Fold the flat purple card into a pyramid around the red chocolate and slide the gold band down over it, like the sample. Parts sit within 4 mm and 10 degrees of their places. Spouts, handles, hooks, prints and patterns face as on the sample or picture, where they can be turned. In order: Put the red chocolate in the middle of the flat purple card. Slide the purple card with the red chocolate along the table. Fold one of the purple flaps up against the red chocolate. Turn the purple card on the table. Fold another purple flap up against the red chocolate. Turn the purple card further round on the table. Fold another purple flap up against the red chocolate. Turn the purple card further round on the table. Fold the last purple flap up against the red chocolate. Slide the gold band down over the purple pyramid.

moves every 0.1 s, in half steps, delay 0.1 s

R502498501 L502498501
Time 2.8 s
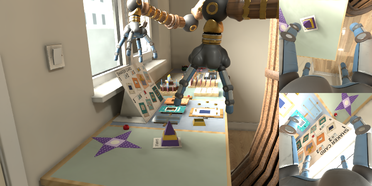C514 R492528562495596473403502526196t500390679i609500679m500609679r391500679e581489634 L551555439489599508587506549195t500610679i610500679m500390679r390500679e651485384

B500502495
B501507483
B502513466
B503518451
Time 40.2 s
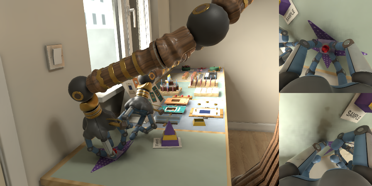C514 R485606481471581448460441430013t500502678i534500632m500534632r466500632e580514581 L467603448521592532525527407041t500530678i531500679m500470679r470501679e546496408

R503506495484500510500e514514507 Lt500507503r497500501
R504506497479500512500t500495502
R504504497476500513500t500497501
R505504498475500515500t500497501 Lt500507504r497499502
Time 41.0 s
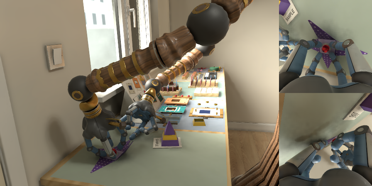C514 R485606481460558429472418450016t500498679i534500632m500534632r466500632e592523585 L467603448521592532525527407041t500530679i531500679m500470679r469501679e546496408

R501478494491500505500 Lt500507503
R501468489t500502499
R499462488t500503499 Lr498499500
R495458482t500503499
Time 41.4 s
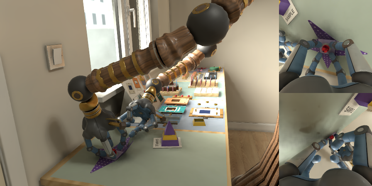C514 R484601480459554426473416453017t500498680i534500632m500534632r466500632e595525586 L466603448521592532525527407041t500530679i531500679m500470679r469500679e546496408

R491456478t500502499 Lt500508503
R489458472496500503500e475484497 Lr500501500
R488460470e474484490 Lr501501500
R487466467496498503500t500496502e476484482
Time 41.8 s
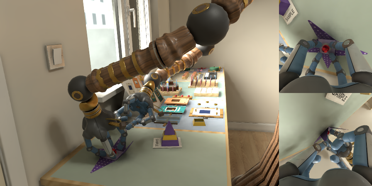C514 R482592476458552426474415455011t500503677i534500632m500534632r466500632e592523587 L467603448521592532525527407041t500530679i531500679m500470679r468499679e546496408

R482470463496498503500 Lt500508503r502501500
R481476462496500503500t500495502 Lr501501500
R481482462495502502500
R482494463495500502500t500500501
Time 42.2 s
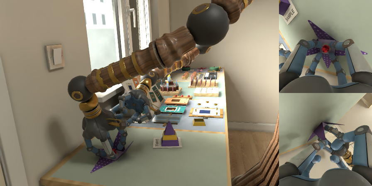C514 R477586467458550424476413457016t500499679i534500632m500534632r466500632e587520582 L467603448521592532525527407041t500530679i531500679m500470679r469500679e546496407

R481504462496500505500t500501500
R481508465
R485508471 Lt500508503
R490504480
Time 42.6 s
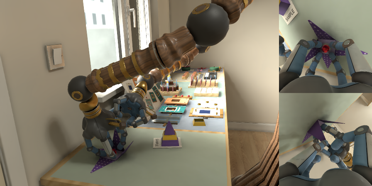C514 R473587459457547423477412459015t500500679i534500632m500534632r466500632e583517571 L467603448521592532525527407041t500530679i531500679m500470679r469500679e546496407

R496502489
R498500495 Lm501498500
R501498498 Lt500509503m502497500
Lm503496501
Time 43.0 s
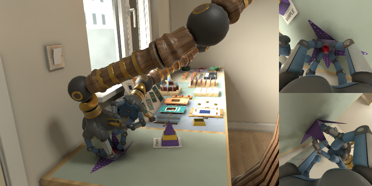C514 R471589456457547423477412459014t500500678i534500632m500534632r466500632e582516566 L467603448521592532525527407039t500530678i531500679m498472678r470500679e546496407

Lr499500500
Lt500508504m504495502
hold
R505496507 Lm505494502
R509496513503500499500
R513494524506500496500 Lm505494502
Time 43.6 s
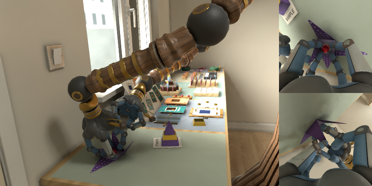C514 R471588457457547423477412459014t500500679i534500632m500534632r466500632e582516566 L467603448521592532526527407040t500530678i531500679m499471678r469500679e547496407

R519492534510500494500e490490548
R525494541512500493500e489488559
R529498545513500491500e493490556 Lm498502499e494500508
R530502548516498490500e499492548 Lm497504499
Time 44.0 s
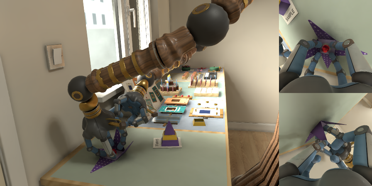C514 R475588463458554427474416453015t500500679i534500632m500534632r466500632e581515577 L467603448521592532525527407045t500530679i531500679m503465680r469500679e546496407

R530504548516498490500e501494540
R529506547516500490500e501494534
R527508546516500490500
R525508541515498492500 Lt500508503m499500500
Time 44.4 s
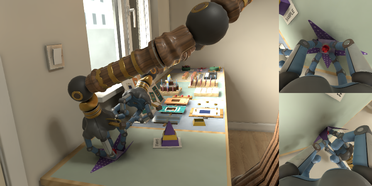C514 R481589474462565434468424444015t500500679i534500632m500534632r466500632e582514588 L467603448521592532525527407042t500530679i531500679m501469679r469500679e546495407

R522508533512498493500
R514504522
hold
R504500502
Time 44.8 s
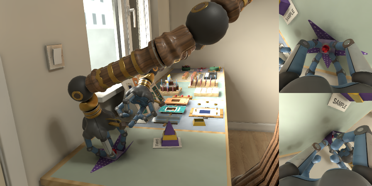C514 R485591481466571439465430438015t500500679i534500632m500534632r466500632e583514593 L467603448521592532525527407042t500531678i531500679m500469679r469500679e546495407

Lt500507504r501500500
hold
L505504503502496501500
R504498502 L504498502502490501500t500507503
